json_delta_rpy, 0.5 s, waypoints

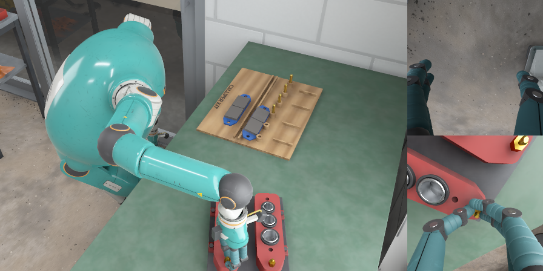R 302 -711 919, 0 0 -100, 37 -93 0, 0, tips 0 -9 145, 12 -1 142, -12 14 146. L 85 354 217, 0 0 -100, 0 -100 0, 126, tips 0 75 145, 12 -74 147, -12 -74 147. Base. Camera 191 -1252 1812, 7 73 -68, 100 -10 0

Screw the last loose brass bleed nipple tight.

{"right": {"position": {"x": 1.0, "y": -7.9, "z": 0.0}, "rotation": {"roll": -0.1, "pitch": -0.1, "yaw": -43.5}, "thumb": {"thumb_x": 0.0, "thumb_y": 15.7, "thumb_z": -7.8}, "index": {"index_x": 0.0, "index_y": -3.1, "index_z": -1.3}, "middle": {"middle_x": 0.0, "middle_y": -14.7, "middle_z": -5.9}}, "left": {"position": {"x": 0.1, "y": 0.0, "z": 0.2}}, "base": {"forward": 0.0, "left": -0.1, "turn_left": 0.0}}
